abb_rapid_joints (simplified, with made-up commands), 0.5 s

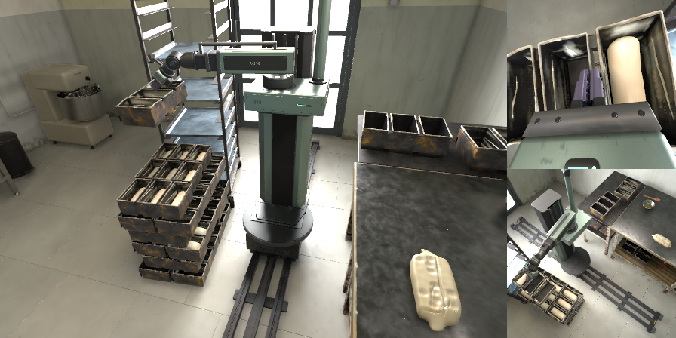R joints 82 34 34 -9 -44 -167, 115 -596 1052, -1 -72 -69, -100 1 0, 3. Torso joints 709. Camera 1349 276 1484, -80 -25 -54, -28 96 -3
MoveAbsJ [81.8,33.6,33.6,-9.3,-44.4,-167.2], v10, fine, tool0;
g_MoveTo 2.8;
Set_torso [709.2];

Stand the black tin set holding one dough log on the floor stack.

MoveAbsJ [81.9,34.2,34.2,-9.2,-44.5,-167.4], v100, fine, tool0;
g_MoveTo 0.0;
Set_torso [661.8];
